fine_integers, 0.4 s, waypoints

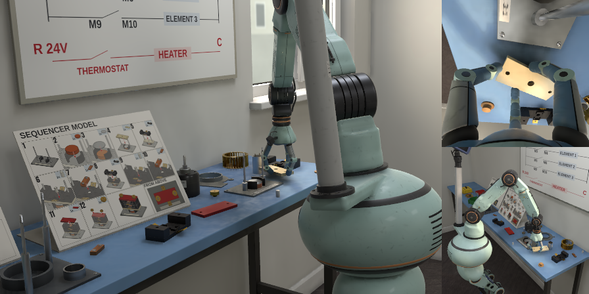R 327 -294 32, 1 0 -100, 93 -37 1, 54, tips 0 -33 146, 31 17 146, -32 18 146. Base. Camera -560 1165 445, 60 -77 -19, -79 -61 -4
32712,-29429,3228,25987,17592,87,5402,0,-3328,14598,3056,1720,14594,-3192,1808,14595,0,0,0

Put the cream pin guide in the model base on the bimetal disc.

32655,-29407,10682,21201,23143,-81,3913,0,-1886,14151,1100,641,13900,-1260,769,13947,-9,17,-1
